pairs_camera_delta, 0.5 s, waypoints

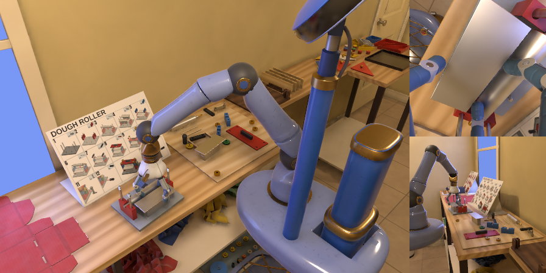R -174 193 1163, 0 82 57, -74 -39 56, 76, tips 0 -51 147, 38 22 146, -38 21 146. Base. Camera 909, -1 -82 -58

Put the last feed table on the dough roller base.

position x=-1 y=-69 z=-48 grip=+5 thumb thumb_x=+0 thumb_y=+2 thumb_z=+0 index index_x=+5 index_y=+3 index_z=+1 middle middle_x=-5 middle_y=+3 middle_z=+1 | base forward=+0 left=+0 turn_left=+0.0
